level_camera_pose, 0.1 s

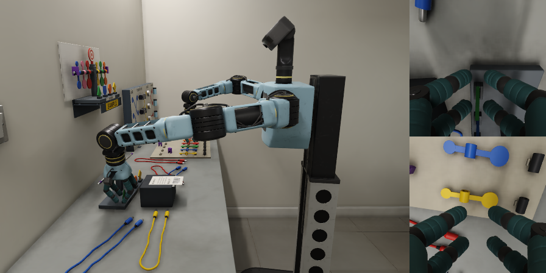R -76 371 1446, 0 100 0, 98 0 17, 21, tips 19 -18 131, 19 18 131, -19 18 131, -19 -18 131. L -280 422 878, 1 98 21, -100 0 8, 11, tips 19 14 131, 19 -14 131, -19 -14 131, -19 14 131. Base. Camera 470, 0 24 97, 100 0 0
R481593611500600500598500517021t500500500i500500500m500500500r500500500 L430606470501598521400500508011t500500500i500500500m500500500r500500500 B500500500

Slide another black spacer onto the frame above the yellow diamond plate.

Rt500499500m500499500 L430605470498598521400496508011
